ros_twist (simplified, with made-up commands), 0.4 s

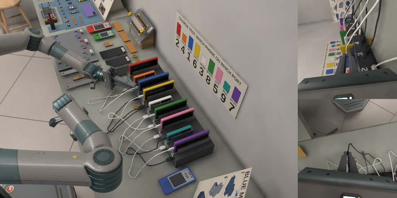R 474 -114 102, 25 -9 -96, 33 94 0, 7. L 747 119 110, 65 -76 0, 0 0 -100, 11. Base. Camera 435 -801 1122, 26 60 -75, 92 -40 0

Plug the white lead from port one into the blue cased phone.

right_twist: {linear: {x: 0.000, y: 0.000, z: 0.000}, angular: {x: 0.00, y: 0.00, z: 0.00}}
right_gripper: {position: 0.000}
left_twist: {linear: {x: 0.016, y: 0.002, z: 0.000}, angular: {x: 0.00, y: 0.00, z: 0.00}}
left_gripper: {position: 0.000}
cmd_vel: {linear: {x: -0.001, y: 0.000}, angular: {z: 0.001}}
